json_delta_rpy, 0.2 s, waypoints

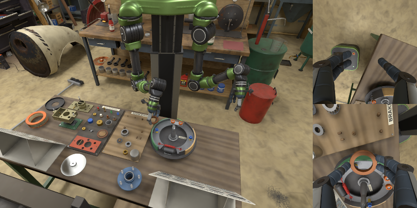R 418 -74 139, -2 0 -100, -91 41 1, 58, tips 0 -42 145, 12 32 146, -12 33 146. L 306 453 168, 1 -1 -100, 100 0 1, 61, tips 0 40 145, 12 -39 147, -12 -39 147. Base. Camera 1207 -6 998, -73 -5 -68, -5 100 -1

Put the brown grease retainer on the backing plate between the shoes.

{"right": {"position": {"x": 37.3, "y": 60.0, "z": 38.7}, "rotation": {"roll": 0.2, "pitch": 0.0, "yaw": 0.1}, "grip": 0.34, "thumb": {"thumb_x": 0.0, "thumb_y": 10.2, "thumb_z": -0.9}, "index": {"index_x": 0.0, "index_y": -7.3, "index_z": -1.1}, "middle": {"middle_x": 0.0, "middle_y": -7.3, "middle_z": -0.9}}, "left": {"position": {"x": 0.0, "y": 0.1, "z": -0.2}, "rotation": {"roll": -0.1, "pitch": 0.0, "yaw": 0.0}, "thumb": {"thumb_x": 0.0, "thumb_y": -0.1, "thumb_z": 0.0}, "index": {"index_x": 0.0, "index_y": -0.2, "index_z": 0.0}, "middle": {"middle_x": 0.0, "middle_y": -0.8, "middle_z": 0.0}}, "base": {"forward": 0.0, "left": 0.2, "turn_left": 0.0}}
